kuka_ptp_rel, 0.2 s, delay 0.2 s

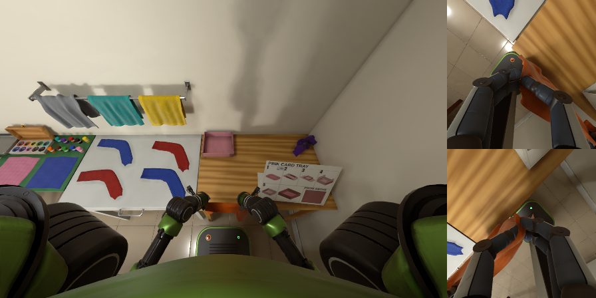R joints -31 -38 133 8 -56 156, 270 -112 223, 10 -8 -99, -65 -76 0, 0, tips 0 -5 142, 12 7 144, -12 6 145. L joints -27 -38 134 15 -57 146, 271 115 226, 10 7 -99, 58 -81 0, 0, tips 0 9 143, 12 -7 144, -12 -8 145. Torso joints 807. Base. Head 0 57. Camera 99 0 1020, 54 0 -84, 0 -100 0

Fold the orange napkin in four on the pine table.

R: PTP_REL {A1 3.86, A2 3.26, A3 -2.96, A4 3.44, A5 -1.76, A6 -4.22}
L: PTP_REL {A1 3.44, A2 3.20, A3 -2.98, A4 2.73, A5 -1.79, A6 -3.54}
